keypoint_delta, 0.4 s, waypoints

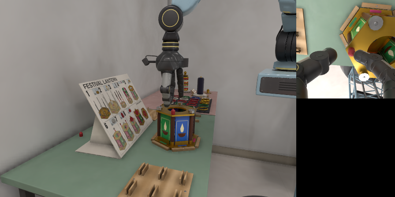R 77 156 699, -1 100 0, 31 0 95, 27, tips 0 -26 176, 30 108 169, 0 24 178, -30 106 170. Camera 357, 0 21 98, 100 0 0

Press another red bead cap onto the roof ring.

R451479470529501493472500505t500497500i500516488m500503500r500517487
